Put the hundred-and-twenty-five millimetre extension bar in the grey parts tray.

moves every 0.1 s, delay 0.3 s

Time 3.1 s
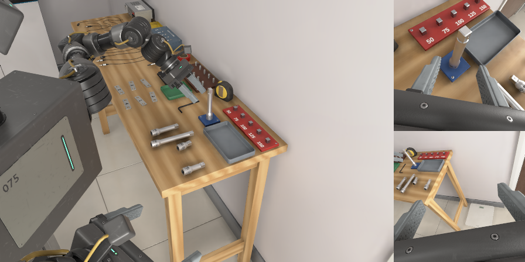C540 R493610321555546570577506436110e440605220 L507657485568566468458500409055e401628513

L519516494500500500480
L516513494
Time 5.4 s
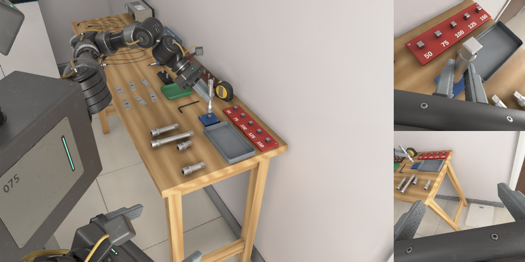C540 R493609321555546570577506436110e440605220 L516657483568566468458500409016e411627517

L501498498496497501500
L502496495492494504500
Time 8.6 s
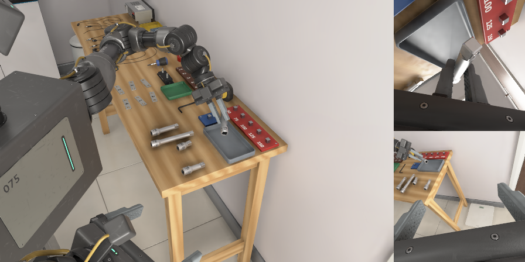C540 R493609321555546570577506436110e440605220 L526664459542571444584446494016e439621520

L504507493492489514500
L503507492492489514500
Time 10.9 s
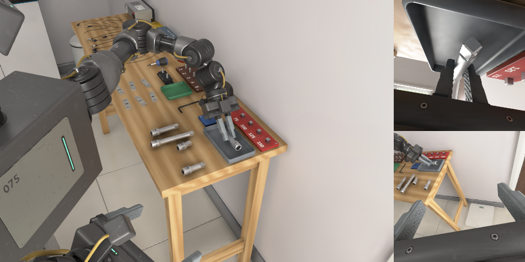C540 R493609321555546570577506436110e440605220 L531675450529573438590500543016e453617519

L499506500
L499505500e501505500
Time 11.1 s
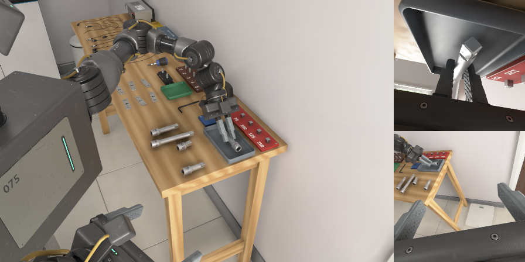C540 R493610321555546570577506436110e440605220 L531676450529573438590500543016e453617519

L500499500e499499500
Le501497500
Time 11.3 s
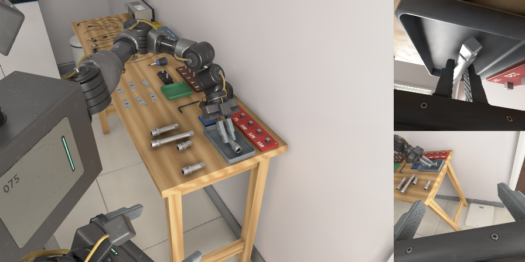C540 R493609321555546570577506436110e440605220 L531678450529573438590500543016e454617518

hold
hold
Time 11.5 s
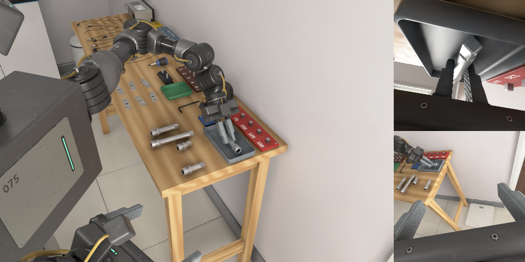C540 R493609321555546570577506436110e440605220 L531678450530572438590500543016e453618518

hold
hold
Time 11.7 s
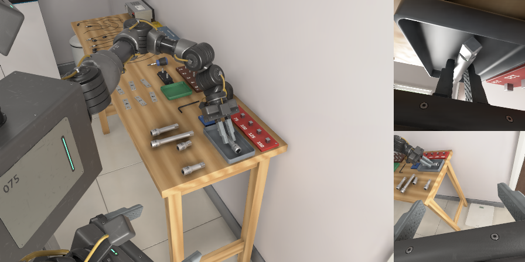C540 R493610321555546570577506436110e440605220 L531678450529573438590500543016e454617518

L500500500500500500522
hold
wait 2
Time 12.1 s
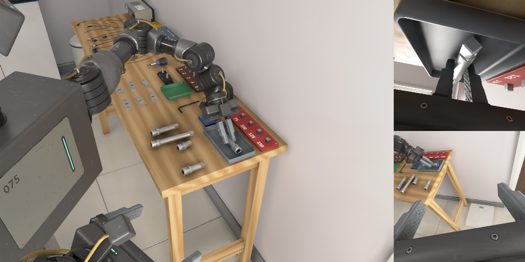C540 R493609321555546570577506436110e440605220 L531678450529573438590500543016e454617518

hold
hold
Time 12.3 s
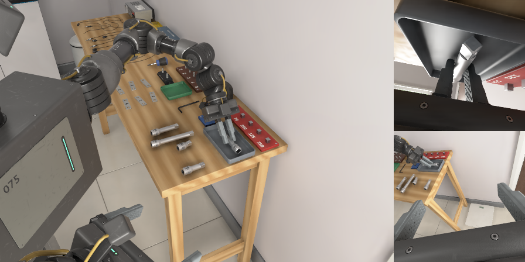C540 R493609321555546570577506436110e440605220 L531678450529573438590500543024e454617518

L499499500
L498491501
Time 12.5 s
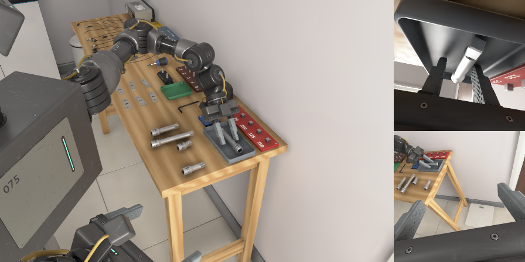C540 R493609321555546570577506436110e440605220 L531678450529573438590500543038e454617518

L498479501500500500516
L494467502
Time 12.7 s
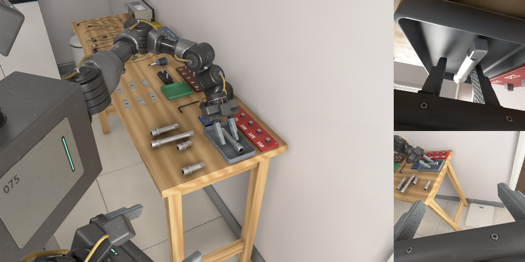C540 R493609321555546570577506436110e440605220 L531678450529573438590500543038e454617518

L490459502500500500540
L485457504500500500540
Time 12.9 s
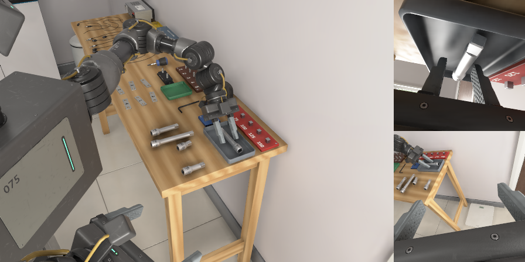C540 R493610321555546570577506436110e440605220 L531676451529573438590500543038e453617519

L482458505500500500540e489504502
L483466505500500500539
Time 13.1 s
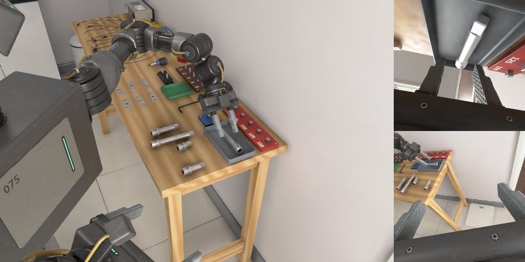C540 R493610321555546570577506436110e440605220 L529668451529573438590500543049e452617519

L487475504
L492487502
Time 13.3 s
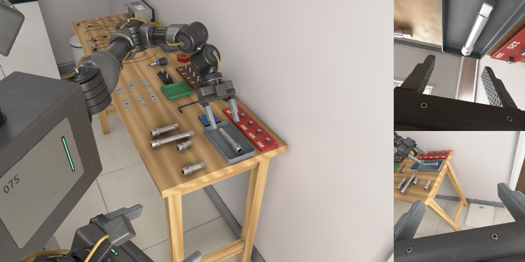C540 R493609321555546570577506436110e440605220 L526659452530573438590500543078e449617519

hold
hold
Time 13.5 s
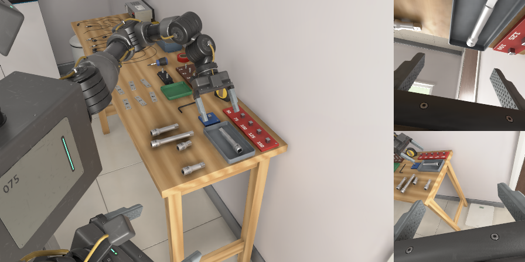C540 R493609321555546570577506436110e440605220 L523653453530573438590499543107e447618520

L500500500
hold
